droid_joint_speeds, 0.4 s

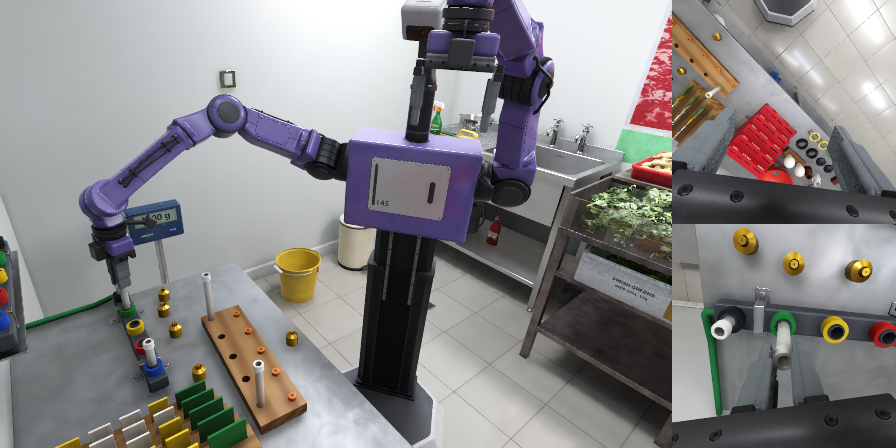R joints 138 48 -10 67 -11 -69 12, 480 -616 137, 1 -2 -100, 34 94 -1, 18. L joints 159 -5 30 45 56 -151 90, 455 78 582, 0 0 -100, 0 100 0, 94. Torso joints 812. Base. Camera 1107 77 704, -87 -23 -44, -28 96 4

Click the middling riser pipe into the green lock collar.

[0.18, -0.04, -0.10, 0.11, -0.01, -0.03, 0.04, 1.00, 0.08, 0.05, -0.01, 0.13, -0.11, 0.13, -0.12, 0.00, 0.002, 0.000, 0.000, 0.000]
